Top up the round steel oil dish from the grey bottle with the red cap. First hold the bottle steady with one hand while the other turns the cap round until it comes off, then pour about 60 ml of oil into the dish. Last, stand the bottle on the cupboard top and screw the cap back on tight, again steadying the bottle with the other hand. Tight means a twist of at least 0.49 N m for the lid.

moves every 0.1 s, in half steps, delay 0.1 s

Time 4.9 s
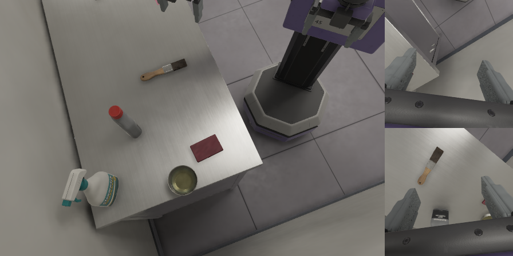C571 R479654386500600500592500460094e493642457 L571650359500600500592500460094e650622357

hold
R498502498502496502500
R495506491507492505500
R488514483515482512500
R481522472524472517500
R474530463529464524500
R471532456535460526500
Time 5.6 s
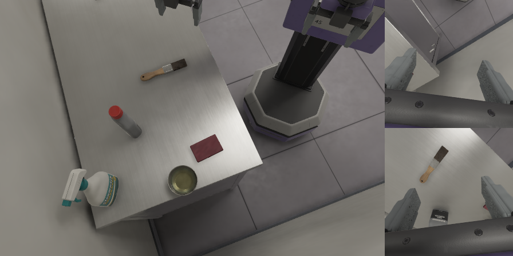C571 R476657383492599509595510471094e496638451 L571650359500600500592500460094e650622357

R469534456535456528500
R467532454537456528500
R467532454537454528500
R467532452537456528500
R467532452537454528500
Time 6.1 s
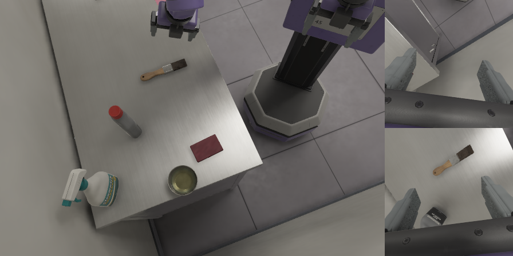C571 R470664373467590529594532508094e500633437 L571650359500600500592500460094e650622357

R468530450535456528500
R466530450535454528500
R466530448535454528500
R468530448537454528500
R468528446537454528500
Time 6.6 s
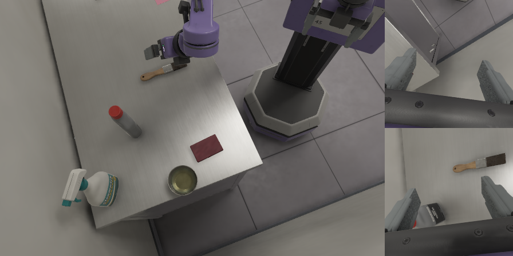C571 R462671362439571535577542548094e502633426 L571650359500600500592500460094e650622357

R468528446537456528500
R468528444537456528500
R468528442535454528500
R470528442535454526500
R471528440537454526500
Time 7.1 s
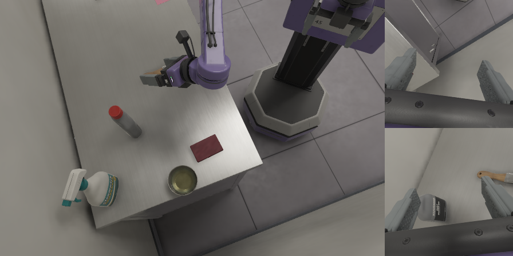C571 R456677350417547528548537580094e503636417 L571650359500600500592500460094e650622357

R473528440537454528500
R473528440537454528500
R473528440535454528500
R475528441535454526500
R477526441533456526500
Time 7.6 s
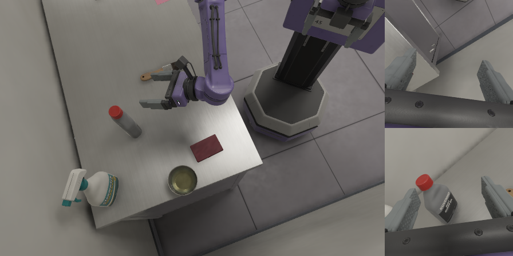C571 R450683338403524508513518598094e503641412 L571650359500600500592500460094e650622357

R482524450530462522500
R486518460522472517500
R491512477515482512500
hold
hold
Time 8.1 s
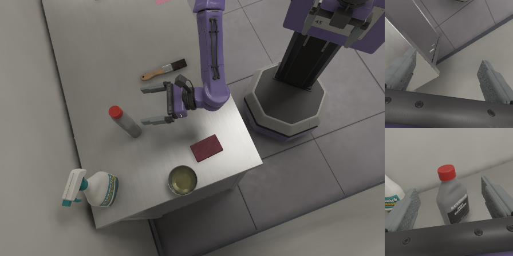C571 R446687329401511489489500599094e502644410 L571650359500600500592500460094e650622357

R500500500
hold
hold
R490502499
R476504497500500498500
R450508494501500494500
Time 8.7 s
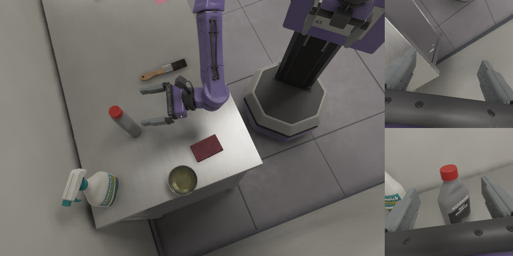C571 R446687329401510489488500599094e501644410 L571650359500600500592500460094e650622357

R425514489501500490500
R407516487499500490500
R403518489499500492468
R415514490501498494500
R432510492
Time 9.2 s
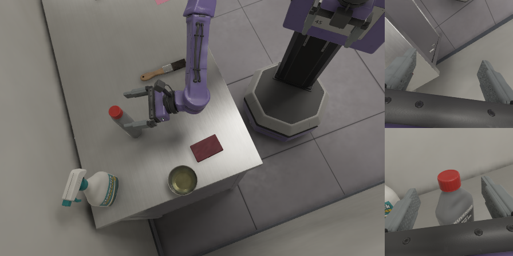C571 R429690326402516489489500599067e497652409 L571650359500600500592500460094e650622357

R452508494
R466504496
R480502498
hold
R498500500
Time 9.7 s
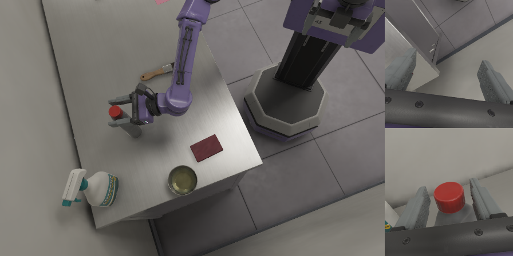C571 R420692325402517489488500599062e496656408 L571650359500600500592500460094e650622357

R500500500500500500460
R500500500500500500460
R500500500500500500460
R500500500500500500490
R502500500500500500490
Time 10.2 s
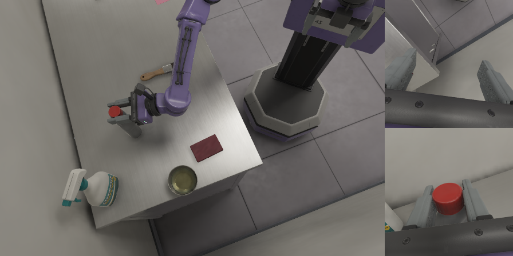C571 R420692325402517488488500599041e496656408 L571650359500600500592500460094e650622357

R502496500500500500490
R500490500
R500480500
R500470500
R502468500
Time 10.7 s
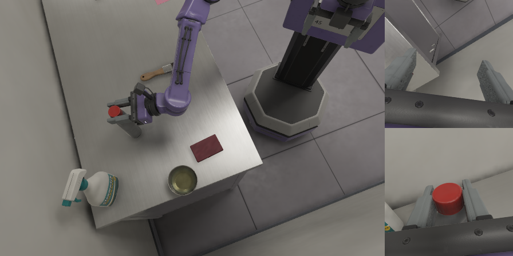C571 R419690325402517488488500599041e496655409 L571650359500600500592500460094e650622357

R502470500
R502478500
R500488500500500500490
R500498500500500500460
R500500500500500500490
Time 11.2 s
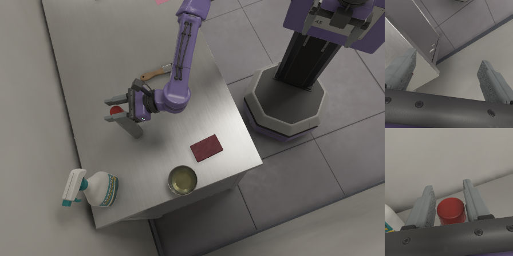C571 R420685325402518488488500599043e496654410 L571650359500600500592500460094e650622357

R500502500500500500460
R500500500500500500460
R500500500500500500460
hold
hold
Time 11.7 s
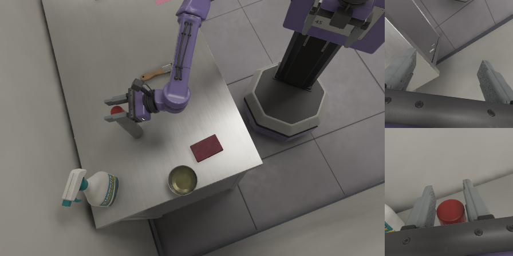C571 R420685325402518488488500599039e496654410 L571650359500600500592500460094e650622357

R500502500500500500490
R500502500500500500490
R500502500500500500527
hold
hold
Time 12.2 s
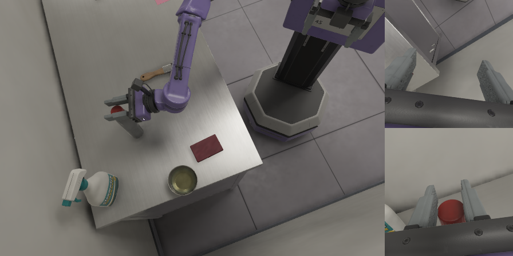C571 R420685325402518488488500599059e496654410 L571650359500600500592500460094e650622357

hold
hold
R502502500
R504508500
R506518501
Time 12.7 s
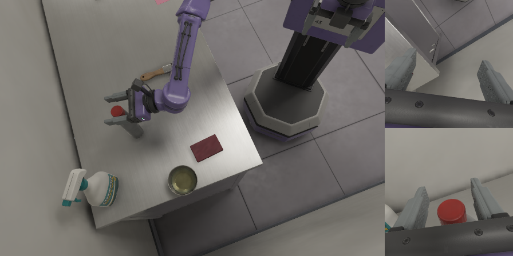C571 R420686325402518488488500599065e496654409 L571650359500600500592500460094e650622357

R508526501
R510528501
R510526501
hold
R504510500
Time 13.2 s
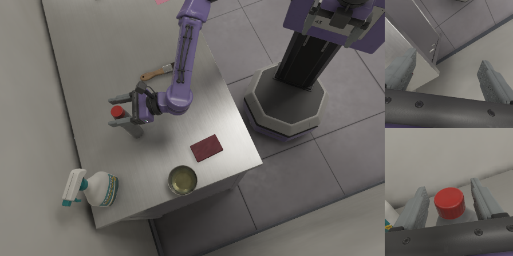C571 R421691325402517488488500599065e496655409 L571650359500600500592500460094e650622357

hold
hold
R500500500500500500460
R500498500500500500460
R500498500500500500460
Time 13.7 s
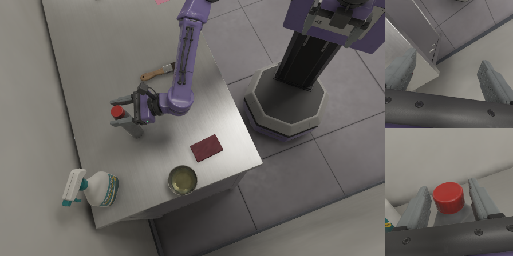C571 R422692325402518488488500599041e496655409 L571650359500600500592500460094e650622357

R500498500500500500490
R500498500500500500490
R500494500500500500490
R502488500
R502480500
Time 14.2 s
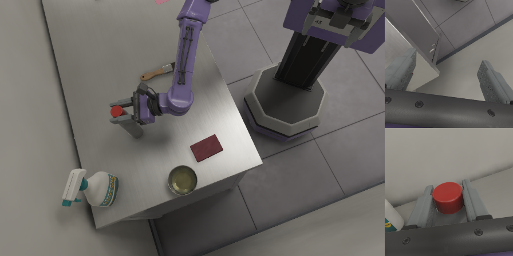C571 R421692325402518488488500599041e496655409 L571650359500600500592500460094e650622357

R502472500
R500468500
R500470500
R502480500
hold
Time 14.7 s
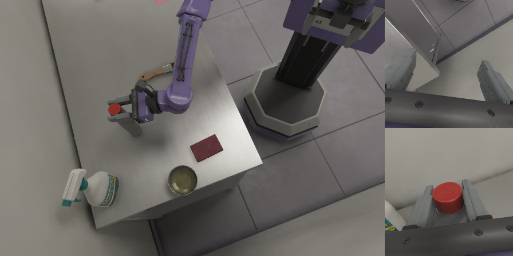C571 R422686325402518488488500599041e496653410 L571650359500600500592500460094e650622357

hold
hold
hold
hold
hold
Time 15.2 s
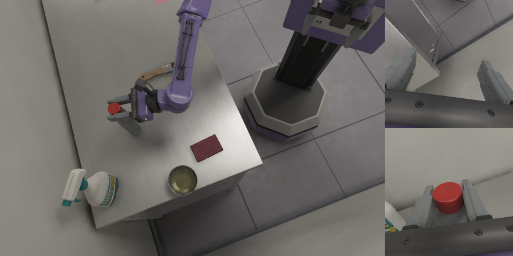C571 R422686325402518488488500599041e496653410 L571650359500600500592500460094e650622357

R502496500
hold
hold
hold
R508496497500492500500
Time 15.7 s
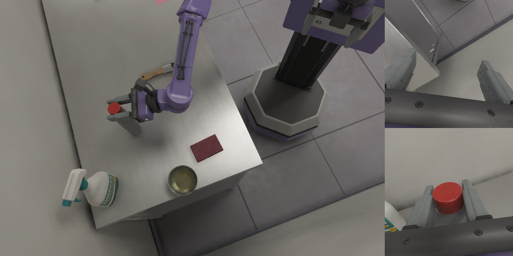C571 R422685325402518488488500599041e496653410 L571650359500600500592500460094e650622357

R521494492500482500500
R540490486500466500500
R556488482500454500500
R571486476500444500500
R580486473500438500500
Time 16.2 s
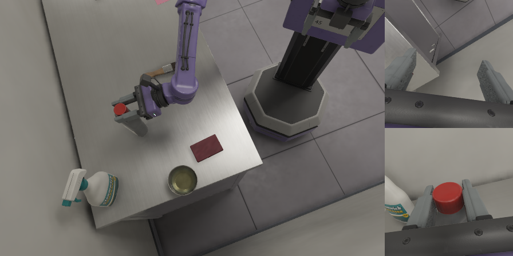C571 R430684322408518465465500594041e492650421 L571650359500600500592500460094e650622357

R582490471500434500500
R584492473498432500500
R583496475498432500500
R585498476498432500500
R587498478500432500500
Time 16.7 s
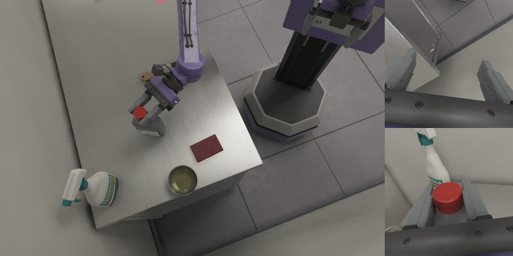C571 R447683317434518427426500567041e486655439 L571650359500600500592500460094e650622357

R587498478500432502500
R589498480500432502500
R589498482500432500500
R588498484500432500500
R588498486500432500500
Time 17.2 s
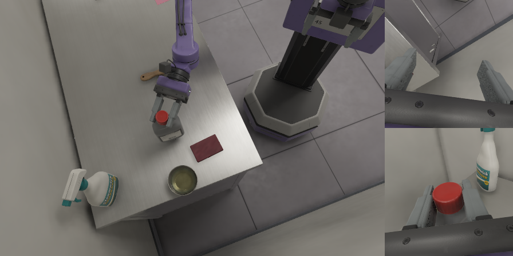C571 R466682312476518404403500524041e484661448 L571650359500600500592500460094e650622357

R588498486498432500500
R588498488500432500500
R588500490500432500500e499500472 L499502494495498506500
R587500492500432500500e500500462 L493504487488496513500
R587502494500432500500 L487508476477494524500
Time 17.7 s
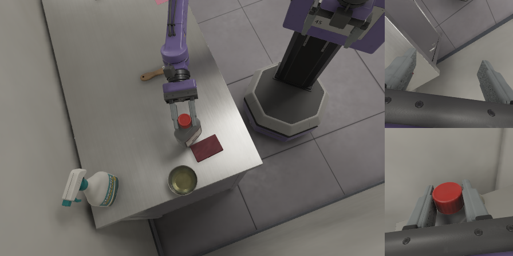C571 R485682310524518405403500475041e484660444 L570650358497600498592501461094e652622357

R587500494500432500500 L482508468468492533500
R585500496500434500500 L477510459461490540500
R585502498498434500500 L475508457459488544500
R585504498498434500500 L473508455457488545500
R585504500498434500500 L473506455456488547500
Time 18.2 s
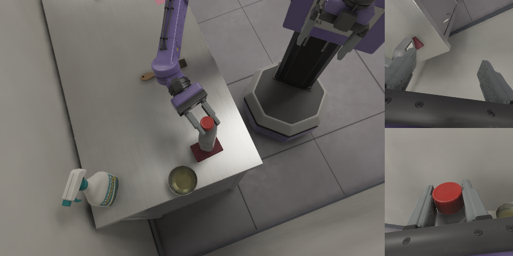C571 R503683309566517427426500433040e485660430 L565652350472591470592517466094e661624352

R583504499500432500500 L473508453456492547500
R580504501500434500500 L475506453456496549500
R578508501500438500500 L475504455456498547500
R574514501500444500500 L475504455456500547500
R566522500498456500500 L473504457456502547500
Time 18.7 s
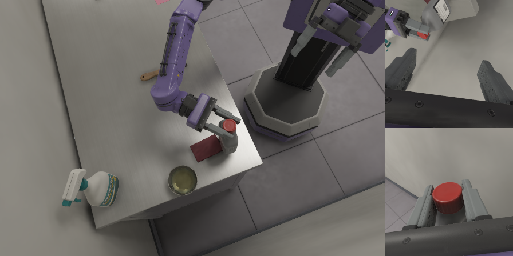C571 R520685309592518465465500406040e493664408 L560653340447563443584537461094e669627348

R557528498498470500500 L473504457456506547491
R542530499 L475504457457510545500
R529528497 L475502459455514543490
R516522500 L475502459455520541500
R506516499 L472504461453524539491e511554453
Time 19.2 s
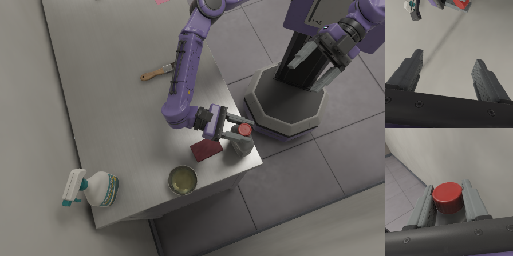C571 R528690309596517478477500403040e496668402 L554654330427521434567546441075e674632343

L472506461456530535500
R500504500502500500540 L472508463456532531500
R500500500500500500540 L474510463457538525500
R500498502500502500540 L474512465458542519500
R498500500500510500540 L474514465458548511500
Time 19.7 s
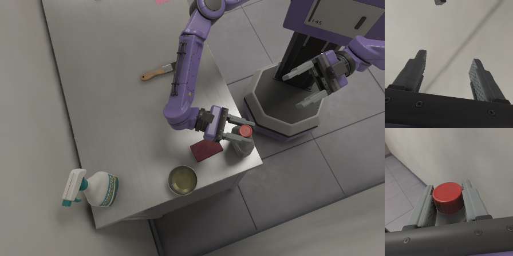C571 R528692309596518477477500403040e496668402 L548655323412486454539535415066e677648332

R496502498500522500540 L474516465459550507500
R494506497500538500540 L476520465460550499500
R490510497500550500514 L475522471465550492500
R490518499500552500500 L479524473470544484500
R490524499500546500500 L483524470478534481500e461704489
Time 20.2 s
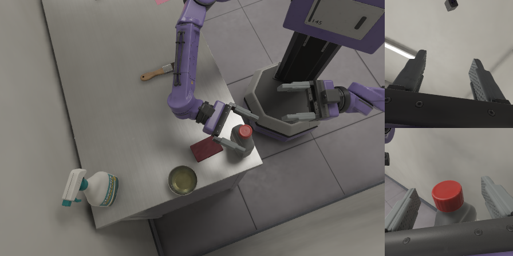C571 R527693308587517453452500412094e490663415 L541659319402479495503509400066e679675324

R492530497500540500500 L493524459482524480500e447680504
R494538495500542500500 L495522457484526480500e438622511
R494552495500550500500 L490524465481536476500
R494562495500554500492 L483528472480542467500
R494568495502550500500 L478536477478544461500
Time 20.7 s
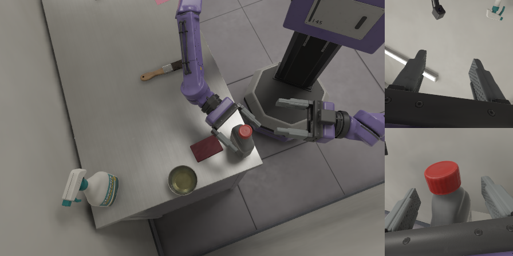C571 R526702307566516427426500433088e485665426 L539665310402498520480497402066e666699325

R497560494502538500487 L476544479479540455500
R501548494 L474550479482536450500
R503530494 L476552479482534448500
L476552481482530450500
R502504498500500500460 L478550485485526456500
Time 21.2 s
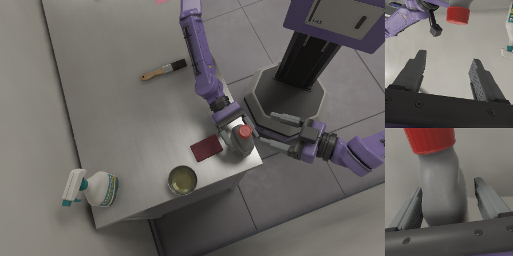C571 R526711306553517417416500446075e483672429 L534675306417534543453496412066e646683326

R500500500500500500460 L479546492488520464500
R500502500500500500490 L482540500493512477500
R500504500500500500490 L483536504495506487500
R502504500502500500490 L487526505
R502504500502500500490
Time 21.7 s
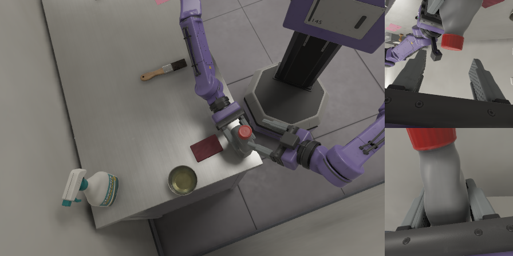C571 R526711306553517417416500446051e483673429 L530683306428549549444500417066e631675333

hold
hold
hold
hold
hold
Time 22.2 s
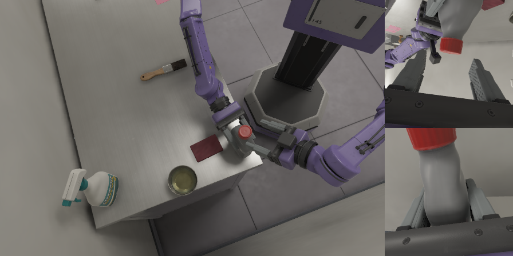C571 R526711306553517417416500447051e483673429 L529684306428550549444500417066e630675333

hold
R500504500502500500500 L492510503
L485518508
L472530515
L468534518500500500492
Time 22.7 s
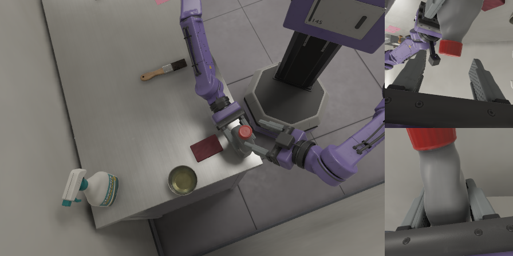C571 R526711306553517417415500447051e483673429 L527686307428550549444500417066e629676333

L468532518
L474526515500500500491
L481518512
L485512508500500500460
L491506505498500500460
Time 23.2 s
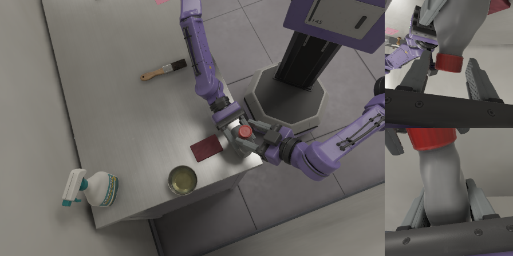C571 R526711306553517417415500447051e483673429 L522691310428550549444500417038e625678336

L496506504498500500490
L496506502500500500490
R502504498 L494504501500496500490
L494504499500486500500e535524476
L492504499500470500500
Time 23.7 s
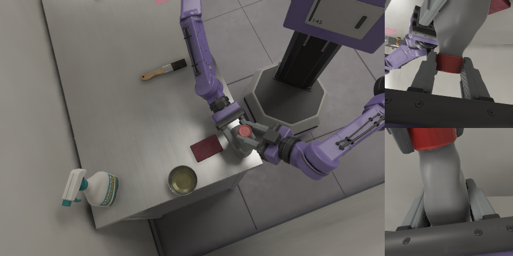C571 R526711306553516417416500446051e483673429 L522691310428550548445500416038e627678334

L493504495500450500500
L493506493500434500500
L493506493500426500500e603492460
R502504496e497512508 L495506493498424500500
L495506493500426500500
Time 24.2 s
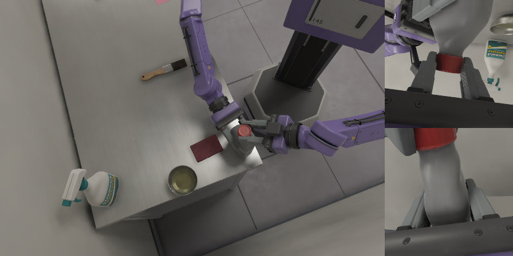C571 R526711306554516417416501446051e483673429 L521691310415551514484500401038e646680326

L497508494500428500500
L497508494500430500500
L499508494500430500500
L499508492502430500500e469430527
L499508490502430500500
